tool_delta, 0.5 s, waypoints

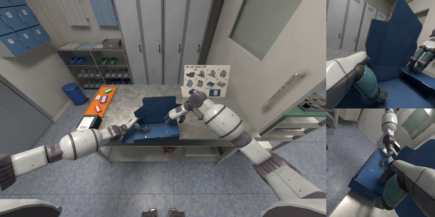R 86 639 451, 3 99 16, -100 4 -6, 52, tips 21 22 153, 29 94 154, 6 94 155. L -109 699 473, 83 55 8, -13 33 -93, 82, tips 21 -19 153, 33 -118 155, 5 -125 151. Base. Head 0 48. Camera 1532, 0 74 67, 100 0 0

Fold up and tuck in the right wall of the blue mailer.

R502506523495500501486t500507500i501494501m500490500 L491507507500499501509t482509497i500500500m500500500 B500500500 E500500
